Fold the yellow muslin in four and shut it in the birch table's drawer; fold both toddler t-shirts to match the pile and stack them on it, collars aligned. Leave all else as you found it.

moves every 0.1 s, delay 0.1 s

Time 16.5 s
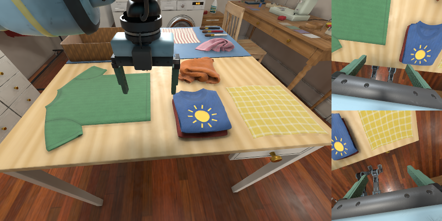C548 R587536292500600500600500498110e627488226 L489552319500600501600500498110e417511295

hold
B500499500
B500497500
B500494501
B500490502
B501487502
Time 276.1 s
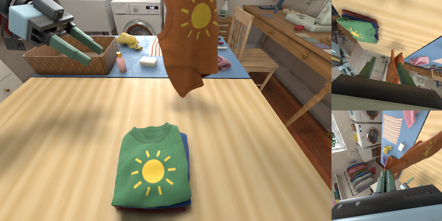C548 R514465348463562569529579446003e576488281 L456535332576564491505508600059e376527276

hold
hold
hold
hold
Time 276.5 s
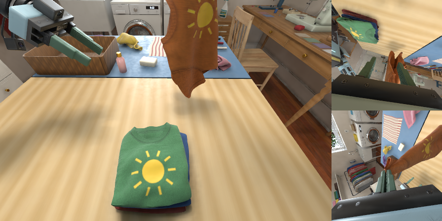C548 R514465348463562569529579446003e576488281 L456535332576564491505508600059e376527276

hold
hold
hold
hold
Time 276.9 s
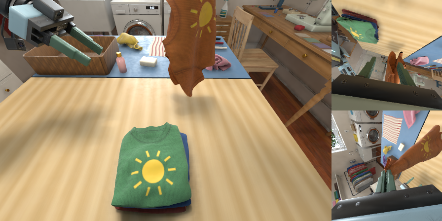C548 R514465348463562569529579446003e576488281 L456535332576564491505508600059e376527276

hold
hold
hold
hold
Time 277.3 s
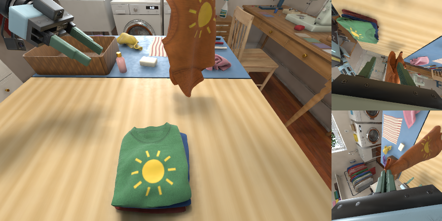C548 R514465348463562569529579446003e576488281 L456535332576564491505508600059e376527276

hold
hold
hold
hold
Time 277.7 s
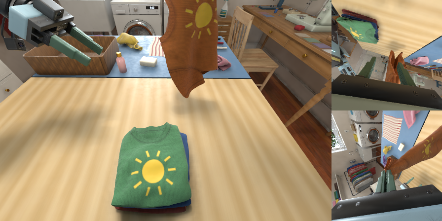C548 R514465348463562569529579446003e576488281 L456535332576564491505508600059e376527276

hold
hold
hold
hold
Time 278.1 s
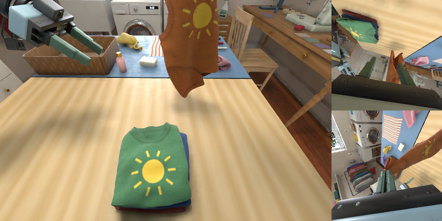C548 R514465348463562569529579446003e576488281 L456535332576564491505508600059e376527276

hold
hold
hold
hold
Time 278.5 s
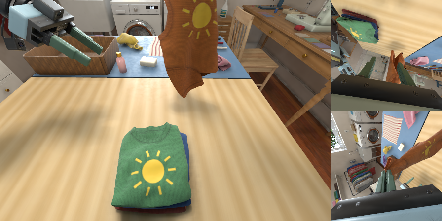C548 R514465348463562569529579446003e576488281 L456535332576564491505508600059e376527276

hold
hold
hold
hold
